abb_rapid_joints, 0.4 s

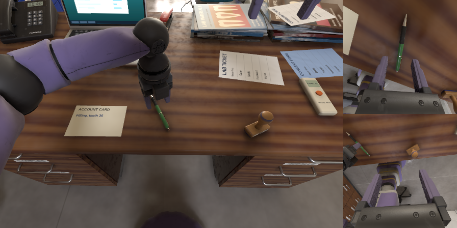R joints 122 34 -82 72 103 -115 42, 422 -164 277, 0 0 -100, 0 -100 0, 68. L joints 90 21 -86 84 82 -89 88, 420 40 51, 0 0 -100, 43 -90 0, 42. Torso joints 242. Camera 141 0 401, 56 1 -83, 1 -100 0
T_ROB_R: MoveAbsJ [122.0,34.4,-82.0,72.3,102.6,-115.3,42.0], vmax, fine, tool0;
T_ROB_R: g_MoveTo 68.0;
T_ROB_L: MoveAbsJ [90.2,20.9,-86.4,83.5,81.5,-89.5,87.7], vmax, fine, tool0;
T_ROB_L: g_MoveTo 41.5;
Set_torso [242.4];

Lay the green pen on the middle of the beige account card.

T_ROB_L: MoveAbsJ [88.1,20.7,-87.4,82.4,79.8,-87.4,87.2], vmax, fine, tool0;
